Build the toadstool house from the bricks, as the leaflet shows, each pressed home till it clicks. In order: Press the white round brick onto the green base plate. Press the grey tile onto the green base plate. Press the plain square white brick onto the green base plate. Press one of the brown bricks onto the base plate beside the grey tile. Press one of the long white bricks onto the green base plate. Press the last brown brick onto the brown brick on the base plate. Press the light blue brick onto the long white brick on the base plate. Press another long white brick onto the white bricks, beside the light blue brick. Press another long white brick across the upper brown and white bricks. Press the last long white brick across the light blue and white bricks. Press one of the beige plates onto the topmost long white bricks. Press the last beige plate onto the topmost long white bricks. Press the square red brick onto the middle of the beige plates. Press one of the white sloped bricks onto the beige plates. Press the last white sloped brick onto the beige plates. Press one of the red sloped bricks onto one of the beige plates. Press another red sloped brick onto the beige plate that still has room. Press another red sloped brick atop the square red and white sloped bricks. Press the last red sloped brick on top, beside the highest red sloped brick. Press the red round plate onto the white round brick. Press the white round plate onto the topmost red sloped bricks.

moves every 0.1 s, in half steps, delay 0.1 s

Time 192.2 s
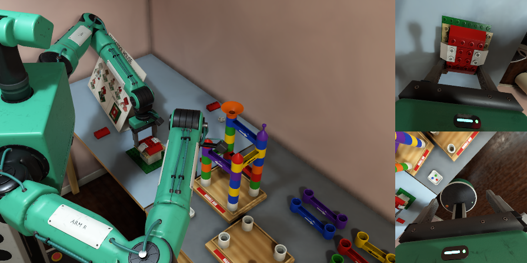C540 R498712451500600500509500400110e483671359 L454783572500600500422500438074e397691635

L500492498
L500462498
L496434501
L480442511500498500500
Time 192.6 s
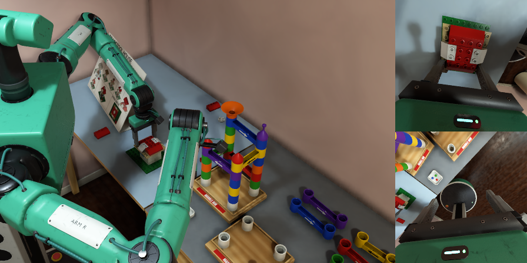C540 R498712451500600500509500400110e483671359 L455780572500600500422500437074e396690635

L462468521500498500505
L441496538500498502500
L425516549500498502500
L417526551500498500500
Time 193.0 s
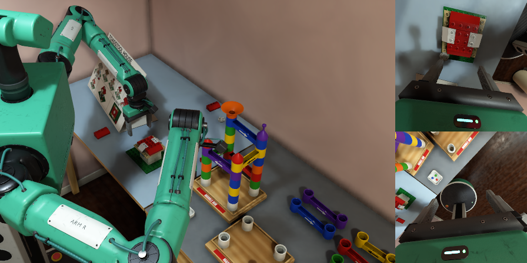C540 R498712451500600500509500400110e483671359 L447772577500600500423500437079e384683636

L414530547500498500500e418458489
L411530544500498500500
L411528542
L409526540500498500500
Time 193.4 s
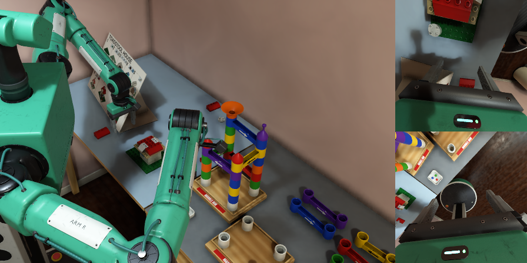C540 R498712451500600500509500400110e483671359 L429779588500600500424500435079e366673634

L411526542
L419526542502498500500e457462481
L429528542502496500500e468474484
L450530532e489490494
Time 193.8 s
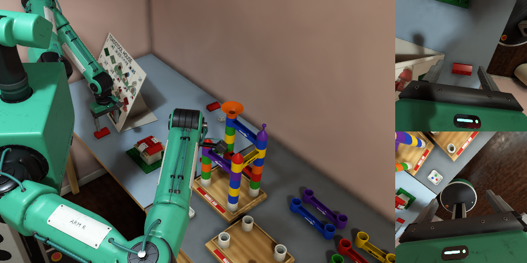C540 R498712451500600500509500400110e483671359 L412784596500600500424500435079e354662629

L469530519e507504503
L485518507e509506504
Le502504502
hold
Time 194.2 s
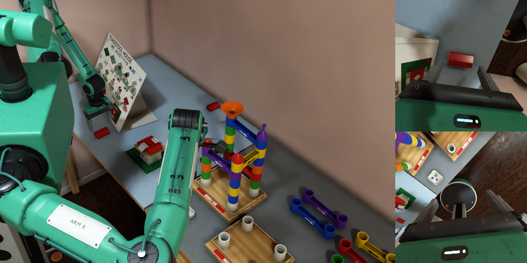C540 R498712451500600500509500400110e483671359 L402791603500600500425500433079e353661628

L500498498
L500500498
L502514498
L502528498
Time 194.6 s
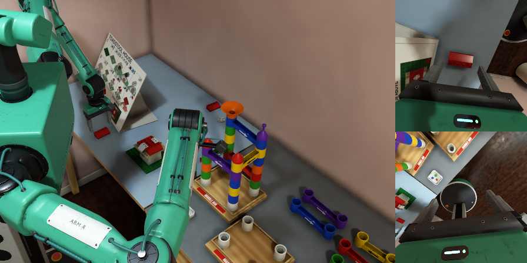C540 R498712451500600500509500400110e483671359 L402791603500600500425500433079e353661628

L500536498
L500538498
L498526498
L498510498500500500473
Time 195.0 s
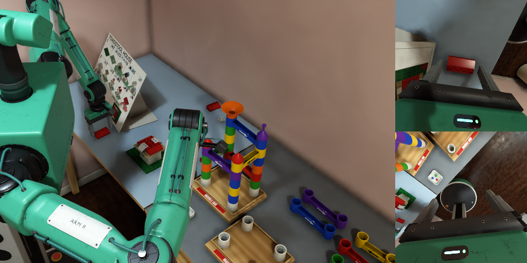C540 R498712451500600500509500400110e483671359 L402797602500600500425500433079e359667631

L497502497
hold
hold
L500492500
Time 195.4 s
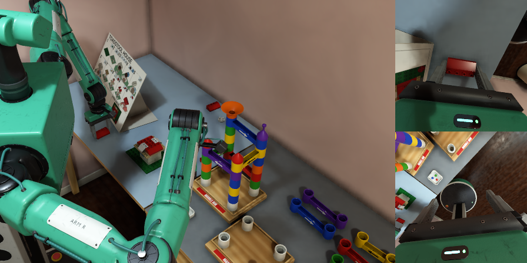C540 R498712451500600500509500400110e483671359 L402800602500600500425500433062e360668632

L500464500
L501436496500498500500e455462479
L514432489500488500500
L535440482500476500500
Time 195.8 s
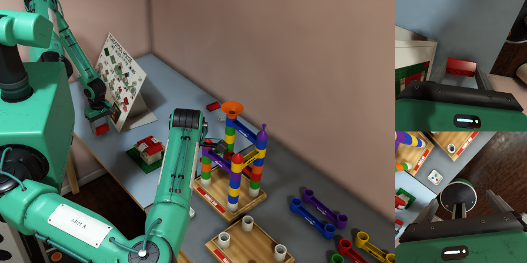C540 R498712451500600499509500400110e483671359 L403793602500600500426500433062e355663629

L560452475500460500500
L577458467500448500500
L582464462500444500500
L583466459500442500500
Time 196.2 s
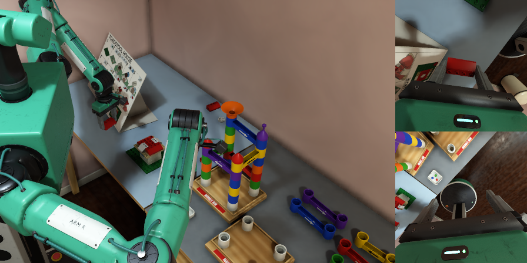C540 R498712451500600500509500400110e483671359 L415782597500600500447500415062e354664629

L583466459500442500500
L583466457500444500500
L582470453500444500500
L583474451502442500500
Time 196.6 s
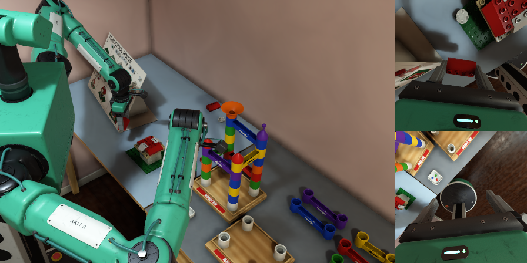C540 R498712451500600500509500400110e483671359 L433775589499600500488500401062e366674634

L581480448502442500500
L577488442500442498500
L569498442500442498500
L562506446500444500500e601532492
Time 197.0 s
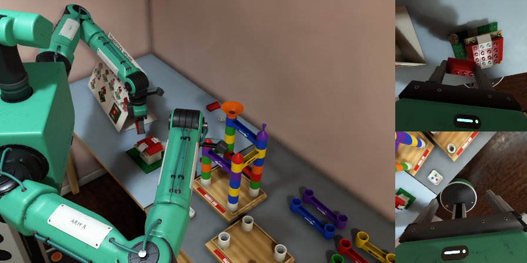C540 R498712451500600500509500400110e483671359 L451771578500600500531500405062e387684636

L544514460500454500500
L527520476500468498500
L510516488500484498500
L501504496
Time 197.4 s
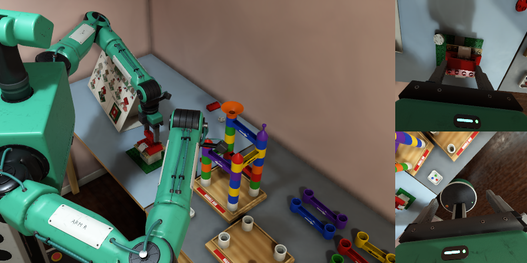C540 R498713451500600500509500400110e483671359 L462774569500600500561500421062e403689635

hold
L498498498500500500500
hold
L498506498
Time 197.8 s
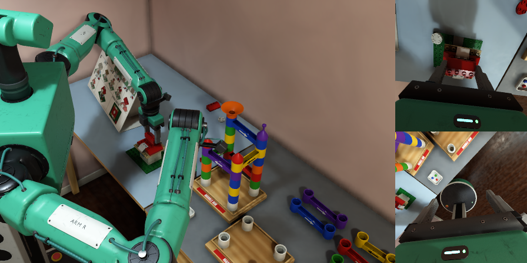C540 R498712451500600500509500400110e483671359 L462775568500600500563500422062e404690634

L498510500
L502508502
L502502502
L498500498
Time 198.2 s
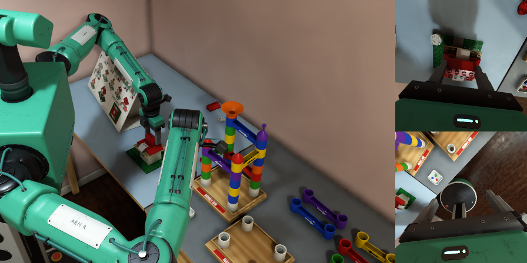C540 R498712451500600500509500400110e483671359 L463777569500600500563500422062e405690634

L495500495
L497500497
L500500500
L502500500
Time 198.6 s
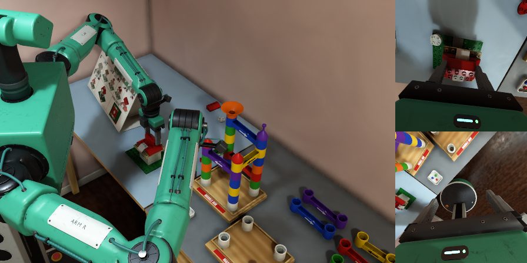C540 R498712451500600500509500400110e483671359 L462777569500600500563500422062e405690634

L502502498
L498502498
L494502501
L496502501
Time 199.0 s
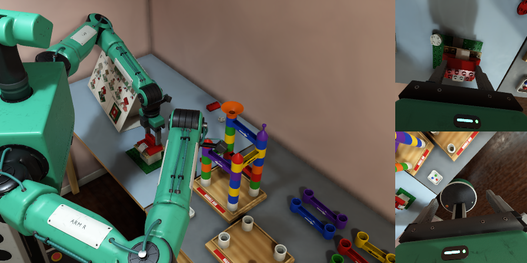C540 R498712451500600500509500400110e483671359 L463777569500600500563500422062e405690634

L498506498
L498520498
L498536498
L498534498
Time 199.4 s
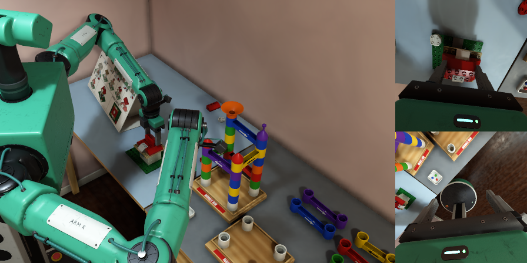C540 R498712450500600500509500400110e483671359 L463778569500600500563500422062e405691634

hold
hold
hold
L498516500
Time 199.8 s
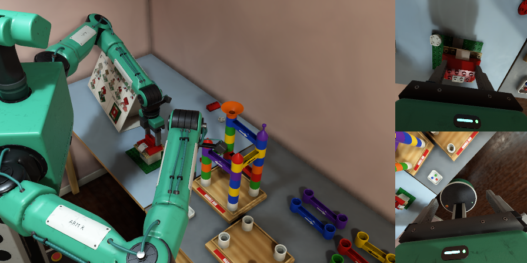C540 R498713450500600500509500400110e483671360 L463778569500600500563500422062e405691634

L498500498
L498498498
L498498498500500500512
hold
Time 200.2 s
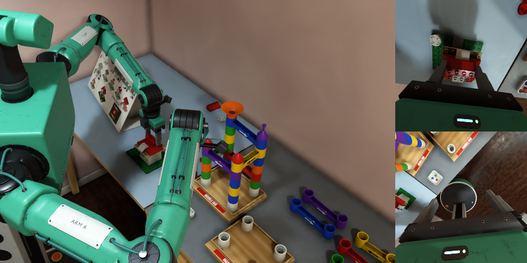C540 R499713451500600500509500400110e483671359 L463778569500600500563500422062e405691634

hold
hold
L498492500
L498462498
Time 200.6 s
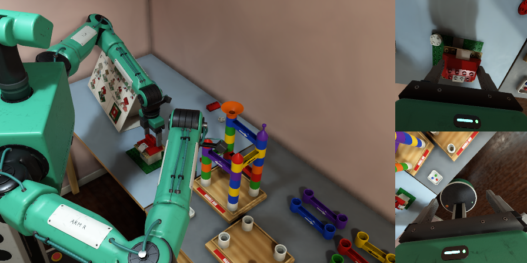C540 R498712451500600500509500400110e483671359 L463778569500600500563500422074e405691634

L500434500500498500500
L509436512502486498500
L521456530503474497536
L540480553505468497500
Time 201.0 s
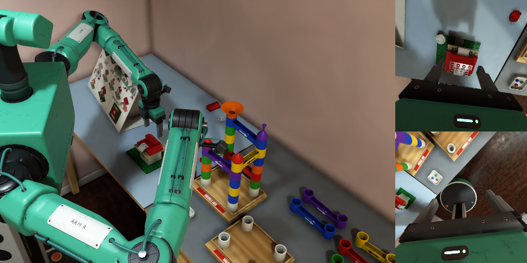C540 R498712450500600500509500400110e483671359 L464766571501600501569500427074e401688635

L555496572505466497500
L559508581505466495500
L559516581505468495500
L557520582505468497500e520500498
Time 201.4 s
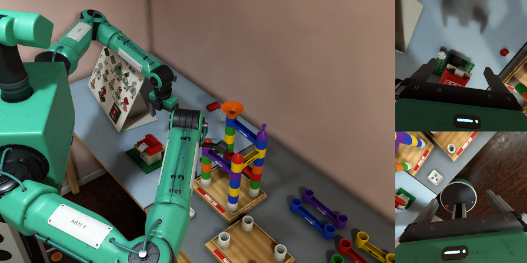C540 R498712451500600500509500400110e483671359 L474766584503600504583500444110e400687635

L556520580507468496500
L558518579507468496500
L556520578507468496500
L556520580507468496500
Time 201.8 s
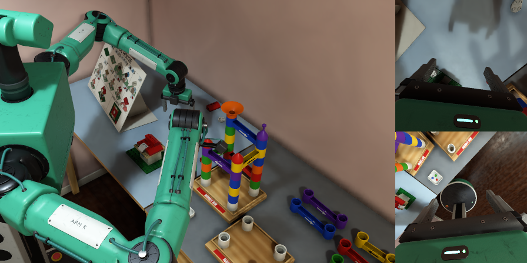C540 R498712451500600500509500400110e483671359 L489771605503599510595500469110e405687634

L556520580508468498500
L556520578508468498500
L556522578508466498500
L556522580508468498500e563514480
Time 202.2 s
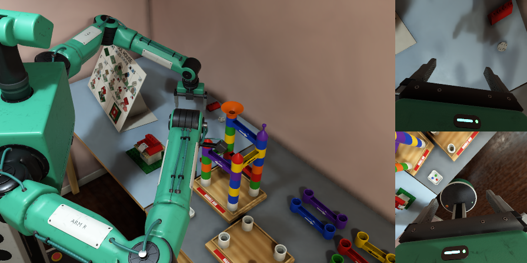C540 R498712451500600500509500400110e483671359 L501776623501599515600500493110e413691632

L556520580508468498500
L556520578506468501500
L554524576506468501500
L550530569508468500500
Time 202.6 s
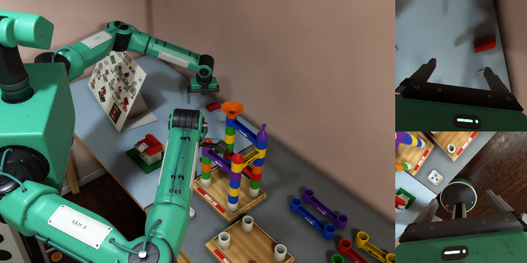C540 R498712451500600500509500400110e483671359 L513781641496598519598501518110e426694628

L544534560508468500500
L529534541509468502500
L515532523507470503500
L504520507504482501500
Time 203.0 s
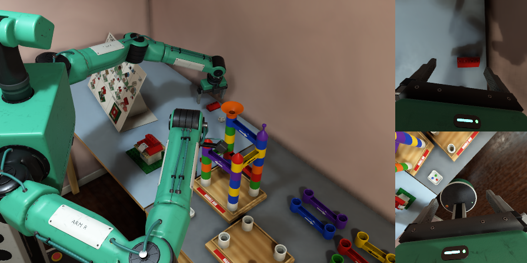C540 R498712451500600500509500400110e483671359 L521788652490597522592501539110e442702618

hold
L498496498
hold
L500498498
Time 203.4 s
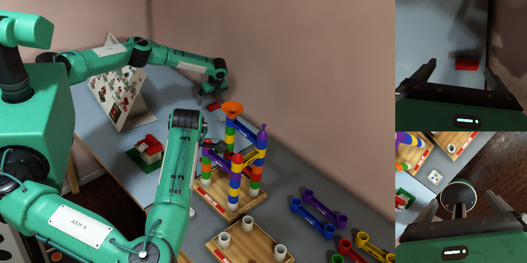C540 R498712451500600500509500400110e483671359 L522791654488597523589500546110e445704614

L495510497
L493522497
L493532497
L495536497
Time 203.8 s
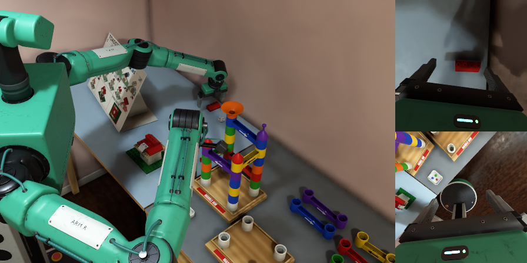C540 R498712451500600500509500400110e483671359 L522794654488597523589500546110e446705614

L497528497
L498514498
L500504498
L499500496
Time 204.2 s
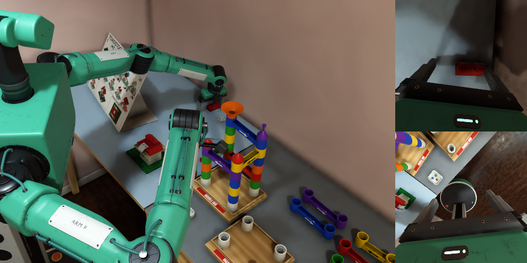C540 R498712451500600500509500400110e483671359 L521800654488597523589500546110e448709611

L497498497
L498496498502498500500
hold
L497496497500500500460
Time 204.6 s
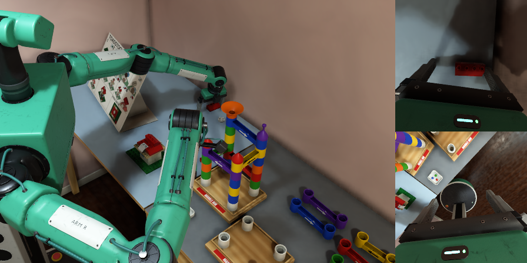C540 R498712451500600500509500400110e483671359 L522801654488597523588500547110e448710610

L497496497500500500460
L498496498500500500460
L498496498500500500471
hold
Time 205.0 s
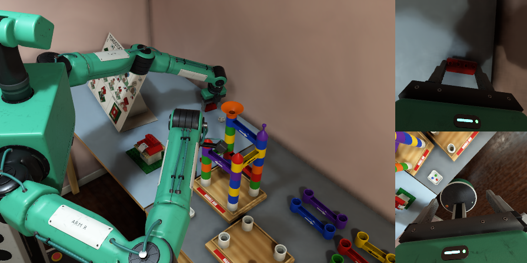C540 R498712451500600500509500400110e483671359 L522801654488597523588500547063e448710610

hold
L497490497
L497462497e494476510
L498434498500504500500e484460522
L494432493500514500500e476462530
